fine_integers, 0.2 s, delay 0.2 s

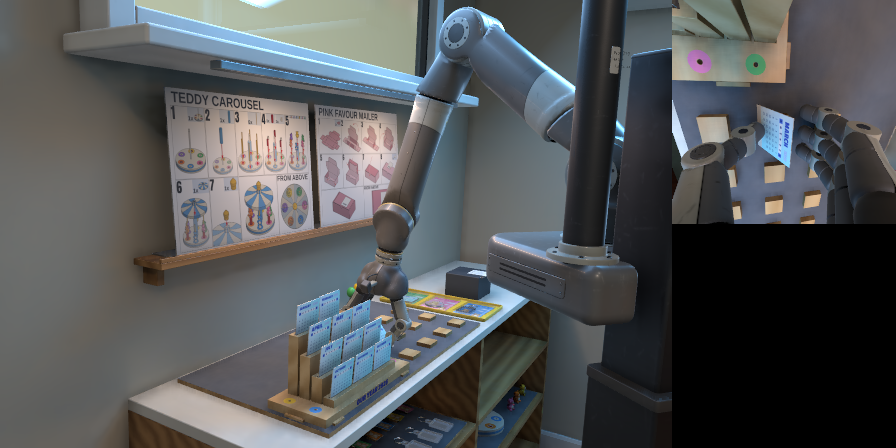R 496 227 42, 12 10 -99, 77 62 16, 44, tips 0 -38 176, 30 29 178, 0 29 178, -30 29 178. Base. Camera -671 697 478, 94 -30 -14, -30 -95 3
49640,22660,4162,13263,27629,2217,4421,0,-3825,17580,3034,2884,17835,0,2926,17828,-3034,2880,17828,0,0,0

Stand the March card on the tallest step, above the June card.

49140,22273,4106,13242,27538,2583,3201,0,-2913,17480,3034,2287,17731,0,2329,17723,-3034,2284,17723,0,2,1
